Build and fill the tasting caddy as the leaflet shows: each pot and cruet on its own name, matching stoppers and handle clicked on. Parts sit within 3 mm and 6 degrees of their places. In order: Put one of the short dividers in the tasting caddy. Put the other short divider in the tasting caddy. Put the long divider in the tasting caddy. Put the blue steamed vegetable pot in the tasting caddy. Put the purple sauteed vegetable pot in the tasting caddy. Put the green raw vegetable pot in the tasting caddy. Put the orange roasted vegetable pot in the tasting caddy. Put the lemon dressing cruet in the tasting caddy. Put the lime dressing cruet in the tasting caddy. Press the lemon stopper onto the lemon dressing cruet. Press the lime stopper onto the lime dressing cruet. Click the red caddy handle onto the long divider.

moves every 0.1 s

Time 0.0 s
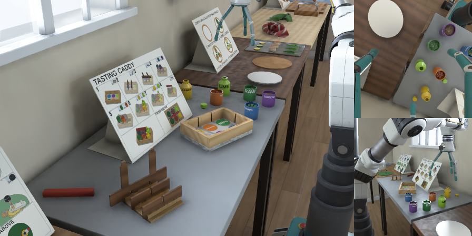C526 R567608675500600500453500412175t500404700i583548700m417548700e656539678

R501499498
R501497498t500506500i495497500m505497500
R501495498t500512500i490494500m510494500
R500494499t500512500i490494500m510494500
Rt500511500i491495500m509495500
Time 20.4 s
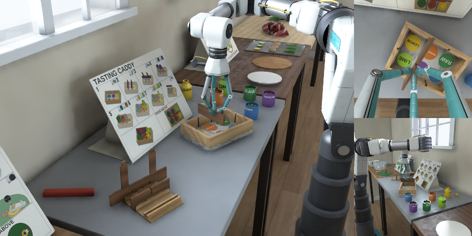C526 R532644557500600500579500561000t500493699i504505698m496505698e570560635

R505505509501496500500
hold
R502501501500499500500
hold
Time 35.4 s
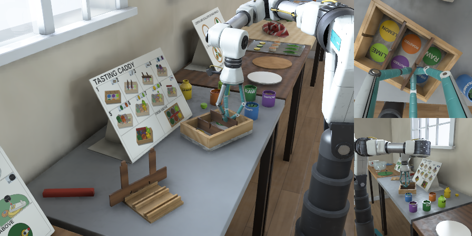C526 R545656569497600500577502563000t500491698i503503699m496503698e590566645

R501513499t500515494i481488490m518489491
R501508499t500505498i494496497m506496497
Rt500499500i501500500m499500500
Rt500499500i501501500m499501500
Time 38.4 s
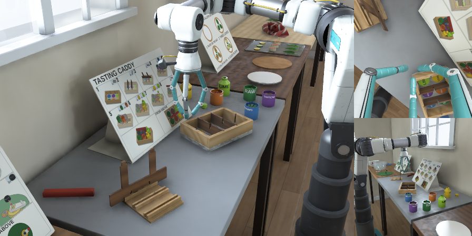C526 R505629526500600500512500599026t500481699i516510699m483510699e544554609

R451485443500474501500
R451489442500474501500
R452493442500474501500
R453499441500474501500
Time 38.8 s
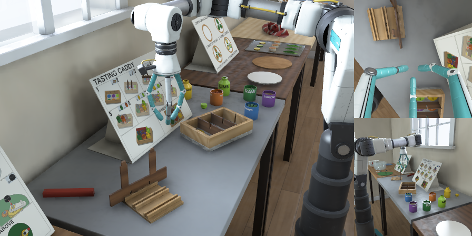C526 R489626509501600500484500599026t500481699i516510699m483510699e533553589

R455506441500474501500
R458515441500474501500
R462524442500474501500
R470534446500475501500
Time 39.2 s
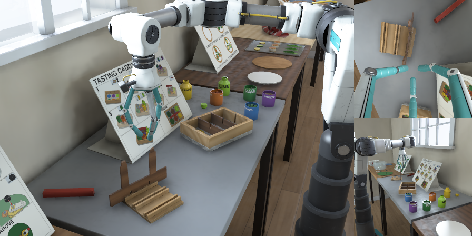C526 R476631491501600500457500590026t500481699i516510699m483510699e527557566

R478540452500476501500
R488543463500479502500
R494540473500482502500
R499533484500487502500
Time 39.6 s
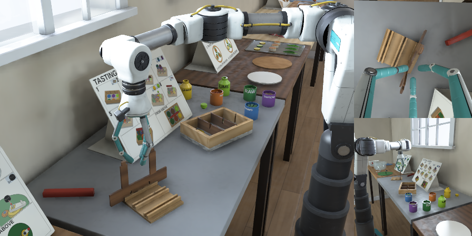C526 R472644479501600501438500578026t500481699i516510699m483510699e526565550

R501526491500490501500
R502518495
R502512497500496500500
R501506499
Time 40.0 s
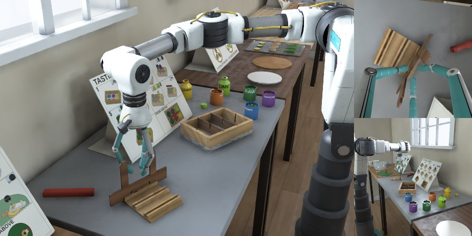C526 R472650478500600501432500574026t500481699i516510699m483510699e526568548

hold
hold
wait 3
R501504499
R501509500500499501500
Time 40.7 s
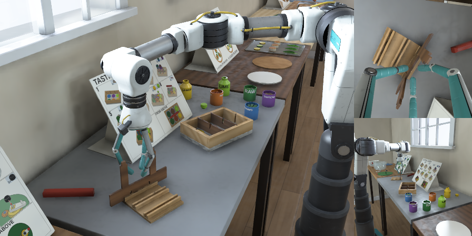C526 R472651478500600501432500573026t500481699i516510699m483510699e526569548

R501515500
R500519500499499501500t500503500i499499500m501499500
R500520499t500505500i497498500m503498500
R501519499t500505500
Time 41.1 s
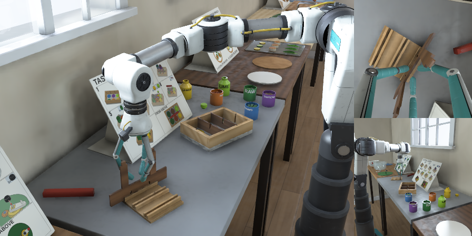C526 R471656478500600500431500573022t500484699i515509699m484509699e526572548

R501515499t500505500i497498500m503498500
R501510499t500505500i497498500m503498500
R501506499t500505500i497498500m503498500
Rt500505500i497498500m503498500
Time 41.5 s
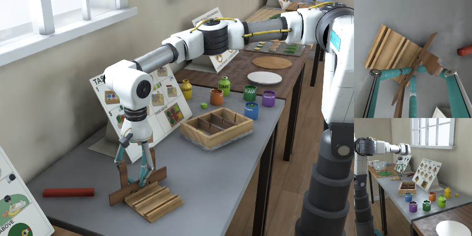C526 R471660478499600500431500573012t500490699i511507699m488507699e527574548

Rt500501500i497498500m503498500
Ri497497500m499500500
Rt500499500i496497500
Ri496497500
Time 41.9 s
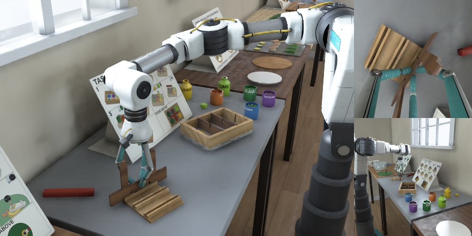C526 R471661478499600500431500573010t500490700i509506700m488507699e527574548

Ri496497500
Ri495497499
Rt500502499i499498499
Rt500510496i490493495m510494496
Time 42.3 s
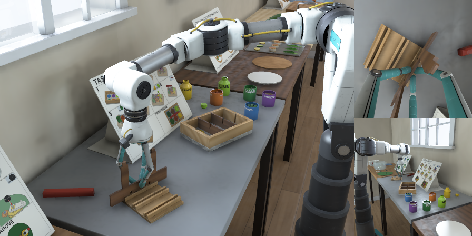C526 R471661478499600500431500573009t500489700i505505700m488507699e527574548

Rt500518493i481487490m520489492
Rt500523490i474483485m525486488
R501495499i477483487m520487491
R501490499m521487489
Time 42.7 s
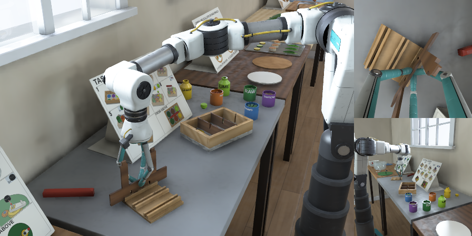C526 R471661478499600500431500572001t500492698i502504698m494505697e527574548

R502481501i478482487
R503472503
R509465510500501500500
R517460520
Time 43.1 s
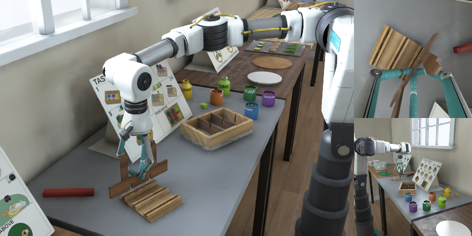C526 R472654479499600500431500573000t500492698i502504698m495505697e526571550

R526462533
R533465545500501500500
R539472554e508480568
R542477558501502499500e514480571
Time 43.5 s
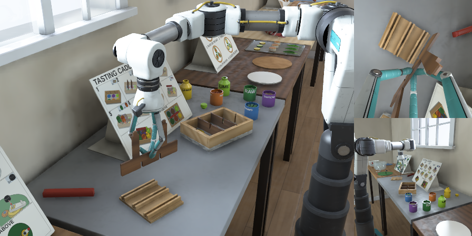C526 R480643491498600499432499573000t500492698i502504698m495505697e527563568

R544482560
R545485560t500521492i478481487
R545487560501501499500
R545488560500501499500
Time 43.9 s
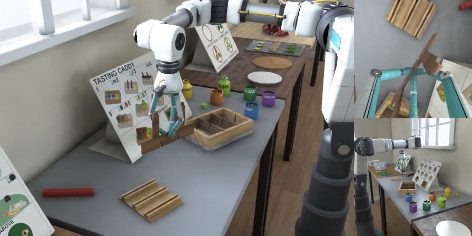C526 R494638510498600500433499574000t500492698i502504698m495504697e533558590

R545489560500502499500
R545489560
R545491560i479480487
R545493559501501499500
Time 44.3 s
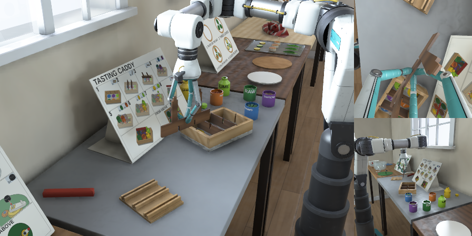C526 R507635529498600499434499575000t500492698i502504698m495504697e545557610

R544500559
R544507559501502499500e552505553
R542515557e555508549
R541520555e557510545
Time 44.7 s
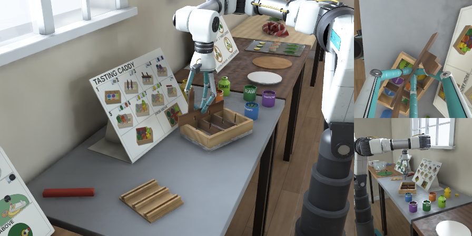C526 R521636548499600500435499576000t500492699i502504698m495504697e561558628

R537522549501501499500
R532521541
R525517532
R518513522
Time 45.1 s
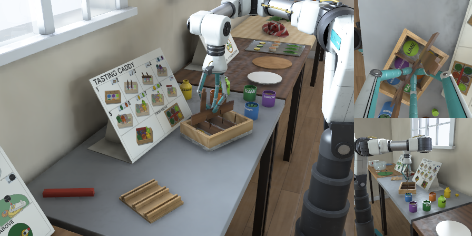C526 R531643563499600500436499577000t500492699i502504698m495504697e576561638

R512509515
R508506509i480479487
R505504505
R503502502500501500500
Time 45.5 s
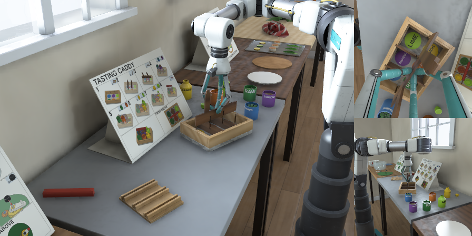C526 R534646567499600500436499577000t500492699i503504698m495504697e581563641

R502500500
hold
hold
R502501499499500499500
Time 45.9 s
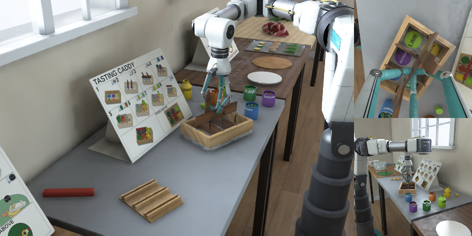C526 R534646567499600500437499577000t500492699i503504698m495504697e582563641

R502505499498500499500
R502508499
R502510499
R501509499
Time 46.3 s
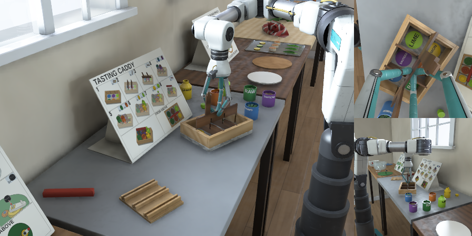C526 R535649567500600498437502577000t500492699i503504698m495504697e582564642

R501508499
R500505499
Ri480478487m520487490
hold
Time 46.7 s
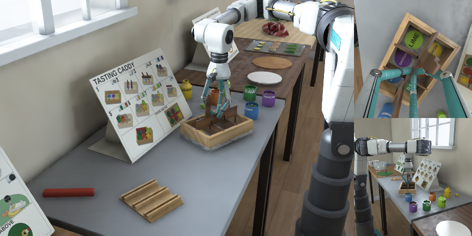C526 R535651567500600498437502577000t500492699i503504698m495504697e582565642

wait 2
R501504498
R501510498
R501517499
R501520499t500522491i476484487
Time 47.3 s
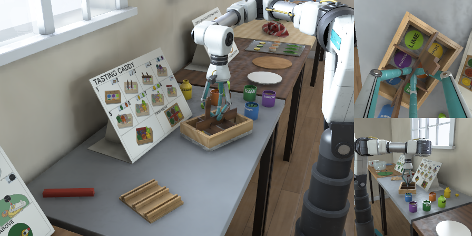C526 R535654567500600498437502577000t500492699i503504698m495504697e582566641

R501518499
R501514499t500516494i482488491m515490493
R501509499t500505498i494495497m505496498
Rt500499500i501500500m499500500
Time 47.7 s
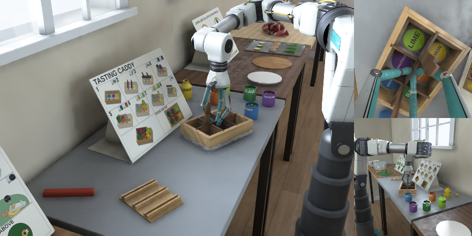C526 R535659567500600498437502577001t500491699i503504698m494504697e581569641

Rt500499500i501500500
Rt500499500i502500500m499500500
Rt500498500i502500500m499501500
Rt500496500i506502500m496502500
